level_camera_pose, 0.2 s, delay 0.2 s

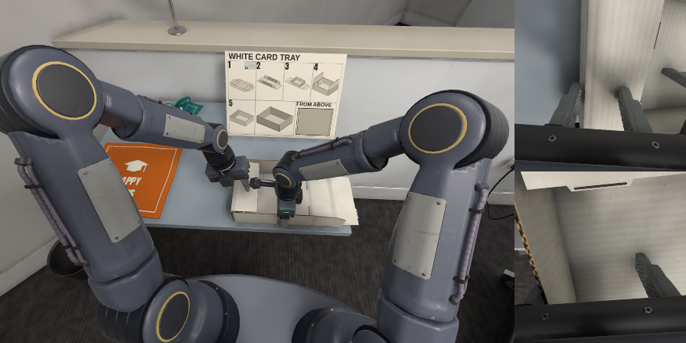R 80 680 340, 0 100 1, 5 -1 100, 80. L -56 620 387, 25 97 -1, 97 -25 -5, 42. Base. Camera 694, 0 81 59, 100 0 0
R520670335500600501505499600080 L486655347525597499597475495042 B500500500

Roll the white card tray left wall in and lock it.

R520671335500600500505500600080 L486654347525597499597475495042
